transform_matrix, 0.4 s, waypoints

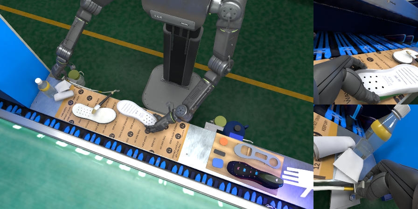R 371 -585 14, 0 0 -100, 78 -63 0, 10, tips 16 24 105, 12 56 105, 6 37 62, -8 34 55, -18 33 49. L 449 2 27, -14 -75 -64, -98 18 0, 65, tips 14 -1 105, 18 -77 106, 3 -80 105, -10 -80 102, -23 -78 90. Base. Camera 782 187 1252, -33 -14 -93, -34 94 -2
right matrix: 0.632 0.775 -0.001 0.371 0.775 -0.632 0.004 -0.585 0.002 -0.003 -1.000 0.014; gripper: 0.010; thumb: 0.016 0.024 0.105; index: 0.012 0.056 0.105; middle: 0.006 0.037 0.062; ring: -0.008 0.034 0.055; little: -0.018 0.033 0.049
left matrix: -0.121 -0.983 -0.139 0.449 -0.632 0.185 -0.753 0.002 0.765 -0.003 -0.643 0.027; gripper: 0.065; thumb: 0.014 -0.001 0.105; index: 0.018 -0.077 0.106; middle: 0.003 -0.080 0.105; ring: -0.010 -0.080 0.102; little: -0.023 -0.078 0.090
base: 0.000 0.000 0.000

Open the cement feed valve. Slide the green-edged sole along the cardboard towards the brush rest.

right matrix: 0.687 0.727 -0.002 0.369 0.727 -0.687 0.002 -0.585 0.000 -0.003 -1.000 0.041; gripper: 0.014; thumb: 0.011 0.021 0.104; index: 0.012 0.057 0.105; little: -0.018 0.033 0.050
left matrix: -0.117 -0.984 -0.138 0.449 -0.631 0.181 -0.754 0.003 0.767 -0.001 -0.642 0.026; gripper: 0.050; thumb: 0.012 -0.014 0.105; index: 0.018 -0.073 0.106; middle: 0.003 -0.077 0.105; ring: -0.010 -0.076 0.103; little: -0.024 -0.079 0.090
base: -0.001 0.000 -0.001
